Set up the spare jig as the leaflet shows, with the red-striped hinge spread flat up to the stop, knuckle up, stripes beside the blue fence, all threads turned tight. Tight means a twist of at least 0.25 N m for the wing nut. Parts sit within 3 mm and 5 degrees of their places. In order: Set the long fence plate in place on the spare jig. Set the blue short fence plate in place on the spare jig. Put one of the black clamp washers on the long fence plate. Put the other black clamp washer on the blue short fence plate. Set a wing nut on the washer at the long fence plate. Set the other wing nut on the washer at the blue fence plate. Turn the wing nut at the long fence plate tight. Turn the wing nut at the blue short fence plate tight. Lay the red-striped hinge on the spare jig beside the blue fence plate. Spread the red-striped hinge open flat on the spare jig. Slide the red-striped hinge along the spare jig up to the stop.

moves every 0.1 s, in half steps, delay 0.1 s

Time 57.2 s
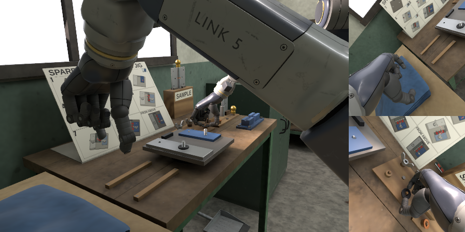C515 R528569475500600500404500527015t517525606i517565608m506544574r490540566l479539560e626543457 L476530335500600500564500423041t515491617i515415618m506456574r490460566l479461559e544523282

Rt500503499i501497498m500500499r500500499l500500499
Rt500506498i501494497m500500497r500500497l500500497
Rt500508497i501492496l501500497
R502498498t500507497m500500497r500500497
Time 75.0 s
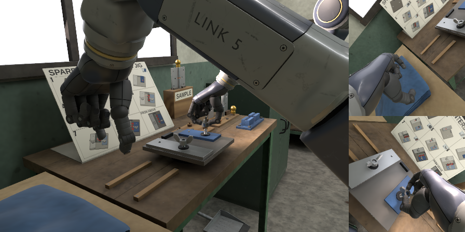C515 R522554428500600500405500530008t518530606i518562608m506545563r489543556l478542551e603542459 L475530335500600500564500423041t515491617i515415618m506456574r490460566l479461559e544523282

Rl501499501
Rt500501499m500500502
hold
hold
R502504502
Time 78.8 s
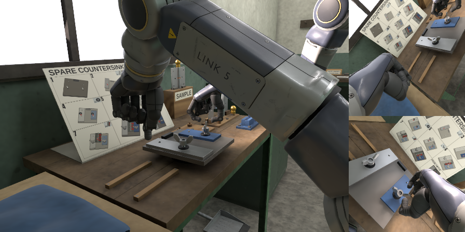C515 R523551432500600500405500530019t517523606i517569608m506544567r490542559l478541554e604542460 L487535360498600507537507407000t521456580i517452624m506457574r490460567l478461560e542529289

R541454612500498500500m500500504r500497504 L551522607510540503500e477512538
R541454614r500498504l501499503 L551522607510538501500e474508542
R541454614500498500500m500500502 L552524605510538501500i500499500e470504546
R539454612r500500502 L548524602510538501500e466502547
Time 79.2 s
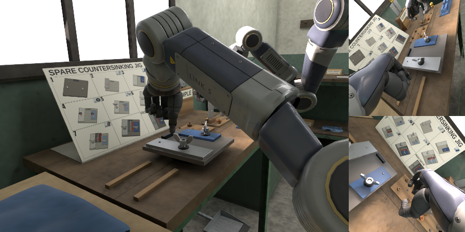C515 R531540455500600500404500529022t516521607i517573608m506544573r490540564l479539558e613539466 L498541384500599514507514401000t521456580i517453624m506457574r490460567l478461560e537532298

R537456605500498500500l500500501 L542530594510536501500i500499500e470502548
R534460595r500500501 L536536577508530501500e480504543
R526470572 L523542542506516500500i500498501e500510524
R518480546 L509540513i500498501e515514507
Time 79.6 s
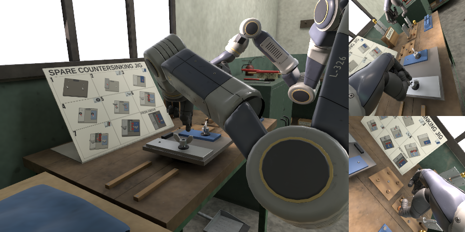C515 R539531478500600500404500527022t516521607i517573608m506544574r490540566l478539559e619534474 L507547404504598519481520404000t521456580i518455624m506457574r490460567l478461560e531532308

R510490519 L502524498e514510501
R504496504 L500508494e506504500
L498500496500500500500e500500502
hold
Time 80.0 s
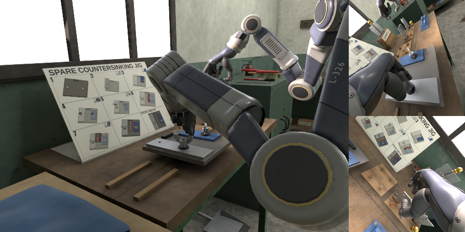C515 R541529485500600500404500527022t516521607i517573608m506544574r490540566l478539560e621532476 L509553406504598521479521405000t521456580i518453624m506457574r490460567l478461560e534534308

hold
L502500498
hold
R502498496
hold
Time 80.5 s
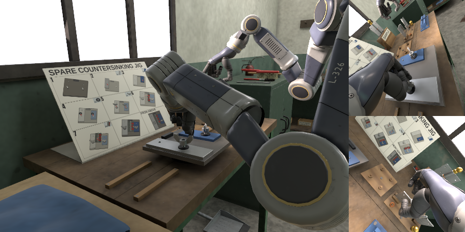C515 R541529485500600500404500527022t516521607i517573608m506544574r490540566l478539560e621532476 L508553406505598520479521405000t521456580i518453624m506457574r490460567l478461560e534534309

hold
hold
L503498484
L505498468
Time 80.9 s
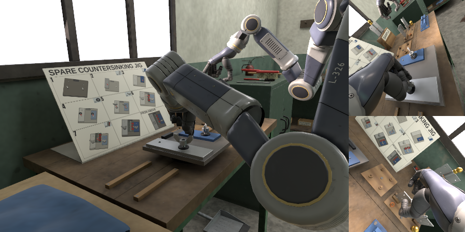C515 R541529485500600500404500527022t516521607i517573608m506544574r490540566l478539560e621532476 L508553406504598520479521405000t521456580i518453624m506457574r490460567l478461560e534534309

L495500459
L483500462
L466500473i500502499
L457500488i500503499
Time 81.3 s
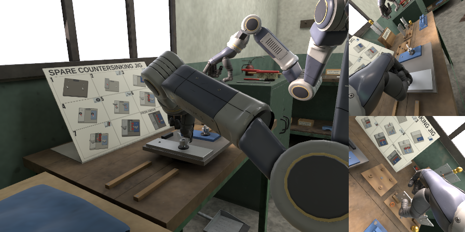C515 R541529485500600500404500527022t516521607i517573608m506544574r490540566l478539560e621532476 L506553398505598521479521405000t521456580i517449625m506457574r490460567l478461560e537535305

L455500508
L464500525
L483498539i499499500
R502498498500498500500 L503500542
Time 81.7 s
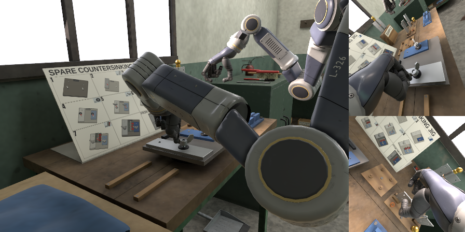C515 R541529484500600500404500527022t516521607i517573608m506544574r490540566l478539560e621532476 L498553401505598520479521405000t521456580i518455624m506457574r490460567l478461560e531532307

R502498498 L523500538e489496513
L538498527i498494502
L546498508
L547500488i498494502
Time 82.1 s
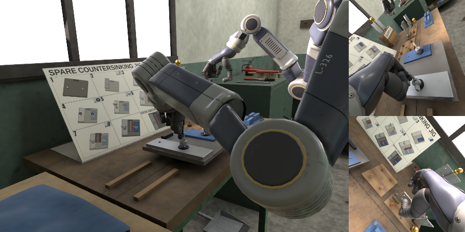C515 R541529484500600500404500527022t516521607i517573608m506544574r490540566l478539560e621532476 L503553408504598520479521405000t521457580i518454624m506457574r490460567l478461560e529531310

L537500469i499497501
L522500458
L500500456
L481500460
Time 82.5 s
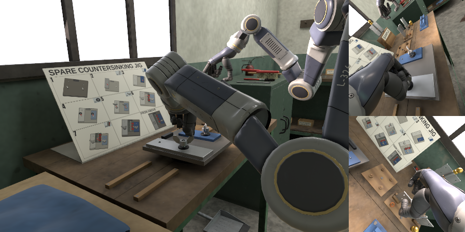C515 R541529484500600500404500527022t516521607i517573608m506544574r490540566l478539560e621532476 L509553402504598521479521405000t521456580i516448626m506457574r490460567l478461560e536535307

L464500473i500503499
L455500490i500504499
L453500510i500504499
L462500527
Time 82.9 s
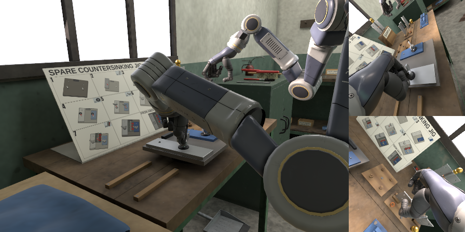C515 R541528484500600500404500527022t516521607i517573608m506544574r490540566l478539560e621532476 L502554398505598520478521405000t521456580i517452625m506457574r490460567l478461560e535534305

L483498541i500501500
L504500545e476488520
L523500536i499497501
L540500523i499498501
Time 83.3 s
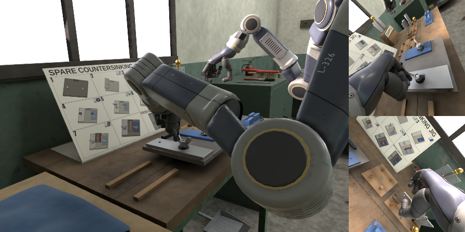C515 R541529484500600500404500527022t516521607i517573608m506544574r490540566l478539560e621532476 L499554406505598520479521404000t521456580i518456623m506457574r490460567l478461560e528531310

L548500504
L545498486i499497501
L535500469i499496501
L518500457
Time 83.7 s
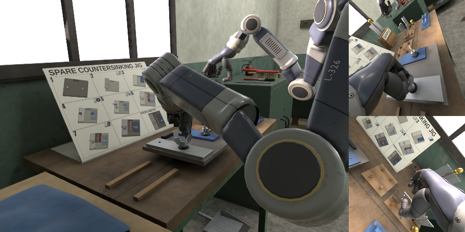C515 R541529484500600500404500527022t516521607i517573608m506544574r490540566l478539560e621532476 L507554406504598520479521405000t521456580i517451625m506457574r490460567l478461560e532533309

L496500455
L479500460i500501500
L464500475i500503499
L452500492
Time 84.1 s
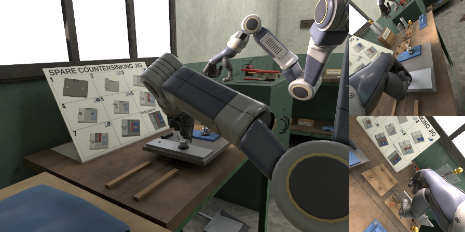C515 R541528484500600500404500527022t516521607i517573608m506544574r490540566l478539560e621532476 L506554398505598521478521405000t521456580i516446626m506457574r490460567l478461560e538535305

L451500514i500503499e457476508
L461500531i500504499
L485500541i500503499
L506498543i500503499
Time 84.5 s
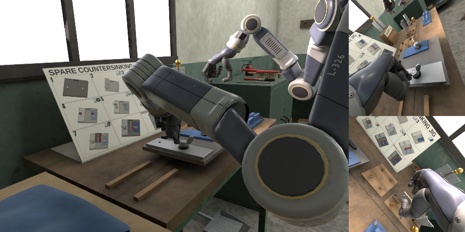C515 R541529484500600500404500527022t516521607i517573608m506544574r490540566l478539560e621532476 L498554402505598520479521405000t521456580i518455624m506457574r490460567l478461560e530531307

L529500535i499498501
L540500521
L546500504
L545500486i499497501
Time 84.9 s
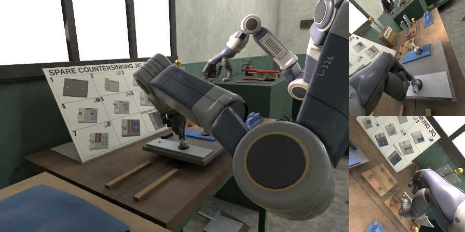C515 R541529484500600500404500527022t516521607i517573608m506544574r490540566l478539560e621532476 L503554408504598520479521405000t521456580i518455623m506457574r490460567l478461560e529532310

L535500467i499497501
L516498455i499497501
L494500455e514500475
L477500462
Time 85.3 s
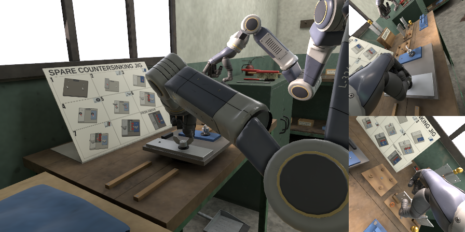C515 R541529484500600500404500527022t516521607i517573608m506544574r490540566l478539560e621532476 L508554401504598521479521405000t521456580i517448626m506457574r490460567l478461560e536536307

L462500477
L454500494i500504499
L457500514i500504499
L465500531
